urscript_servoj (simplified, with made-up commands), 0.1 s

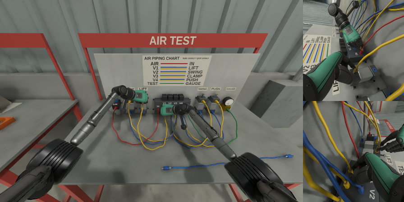R joints 48 16 -33 60 67 -45 -102, 693 -96 912, 74 0 -67, 0 100 0, 1, tips 16 35 124, 16 58 125, 6 45 63, -10 43 56, -22 42 51. L joints 56 13 -33 65 59 -58 -85, 692 57 1008, 68 0 -74, -1 100 -1, 2, tips 17 -34 124, 16 -56 125, 6 -45 63, -11 -43 56, -22 -42 51. Torso joints 318. Base. Head 0 30. Camera 113 0 1395, 84 0 -54, 0 -100 0
right: servoj([0.8349, 0.2805, -0.5693, 1.0405, 1.1643, -0.7914, -1.7808])
right: rq_move(251)
right: set_thumb([0.016, 0.035, 0.124])
right: set_index([0.016, 0.058, 0.125])
right: set_middle([0.006, 0.045, 0.063])
right: set_ring([-0.010, 0.043, 0.056])
right: set_little([-0.022, 0.042, 0.051])
left: servoj([0.9849, 0.2344, -0.5739, 1.1291, 1.0294, -1.0045, -1.4773])
left: rq_move(250)
left: set_thumb([0.017, -0.034, 0.124])
left: set_index([0.016, -0.056, 0.125])
left: set_middle([0.006, -0.045, 0.063])
left: set_ring([-0.011, -0.043, 0.056])
left: set_little([-0.022, -0.042, 0.051])
set_torso([0.318])
set_base([0.000, 0.000, 0.0000])
set_head([-0.0016, 0.5196])

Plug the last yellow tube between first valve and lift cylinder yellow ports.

right: servoj([0.8823, 0.2458, -0.5603, 0.9325, 1.2020, -0.7898, -1.8552])
right: rq_move(254)
right: set_thumb([0.019, 0.065, 0.110])
right: set_index([0.022, 0.028, 0.109])
right: set_ring([-0.011, 0.043, 0.056])
left: servoj([1.0038, 0.2133, -0.5695, 1.0595, 1.0432, -0.9646, -1.5408])
left: rq_move(255)
left: set_thumb([0.019, -0.064, 0.110])
left: set_index([0.022, -0.028, 0.111])
left: set_ring([-0.011, -0.043, 0.055])
set_head([0.0013, 0.5180])
